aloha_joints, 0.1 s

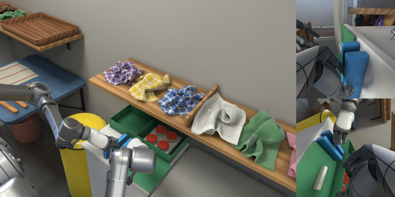R joints 7 49 12 135 76 -79 -54, 533 -345 874, 57 -3 -82, 14 99 6, 59, tips 12 13 134, 25 88 135, 6 88 136, -11 43 71. L joints 57 22 -88 113 -9 -61 19, 545 -154 784, 80 -3 -59, -2 100 -7, 13, tips 15 -29 134, 16 -71 135, 7 -47 80, -11 -44 72. Torso joints 601. Base. Camera 57 -743 1637, 62 51 -60, 68 -73 7
[0.997, 0.383, -1.528, 1.967, -0.154, -1.066, 0.330, 0.13, 0.015, -0.029, 0.134, 0.016, -0.071, 0.135, 0.007, -0.047, 0.080, -0.011, -0.044, 0.072, 0.124, 0.852, 0.203, 2.348, 1.329, -1.379, -0.946, 0.57, 0.012, 0.013, 0.134, 0.025, 0.088, 0.135, 0.006, 0.088, 0.136, -0.011, 0.043, 0.071, 0.601, 0.000, 0.000, 0.000]

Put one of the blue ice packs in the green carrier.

[0.998, 0.381, -1.528, 1.966, -0.153, -1.067, 0.329, 0.13, 0.015, -0.030, 0.134, 0.016, -0.072, 0.135, 0.007, -0.048, 0.080, -0.011, -0.044, 0.072, 0.125, 0.852, 0.203, 2.348, 1.329, -1.379, -0.946, 0.57, 0.012, 0.013, 0.134, 0.025, 0.088, 0.135, 0.006, 0.089, 0.136, -0.011, 0.043, 0.071, 0.601, 0.000, 0.000, 0.000]
